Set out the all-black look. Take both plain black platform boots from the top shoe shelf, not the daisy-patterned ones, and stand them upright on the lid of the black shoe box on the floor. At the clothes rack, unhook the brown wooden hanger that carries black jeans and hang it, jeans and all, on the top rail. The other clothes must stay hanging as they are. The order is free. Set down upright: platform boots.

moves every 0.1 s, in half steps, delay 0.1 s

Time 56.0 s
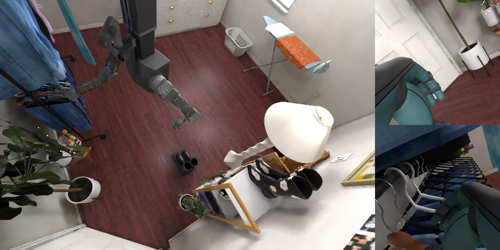C563 R266806447414546476471496596033t515523624i523571625m506571625r490540566e372797503 L531878419474592471562539569032t515477624i524429625m506429626r490460566e557772398

R492500497
R479500492
R466498486
R458498483
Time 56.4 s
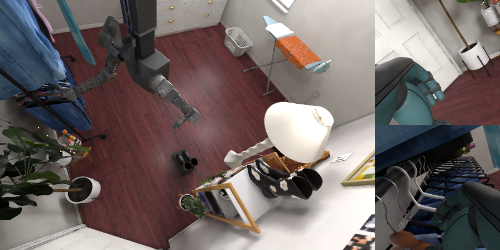C563 R264806446414546476471496596033t515523624i523571625m506571625r490540566e371796501 L532878419474592471562538569032t515477624i524429625m506429626r490460566e557771398

R458500485
R462502486
R469502489
R475502491e478486486
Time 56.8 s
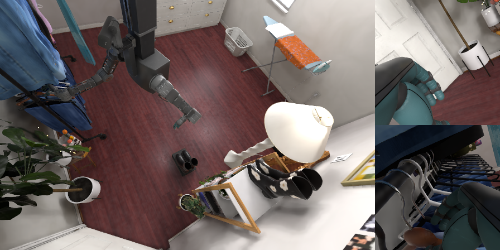C563 R255806443414546476472496596033t515523624i523571625m506571625r490540566e365793495 L531878419474592471562539569032t515477624i524429625m506429626r490460566e557771398

R479502494
R481500496
R485502496
R490502497
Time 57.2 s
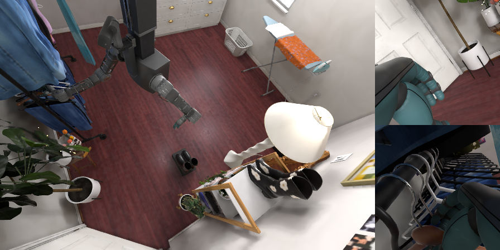C563 R251806441414546476471496596033t515523624i523571625m506571625r490540566e362791493 L531878419474592471562539569032t515477624i524429625m506429626r490460566e557771398

R496500498
hold
Rt500505500i500495500m500495500
hold
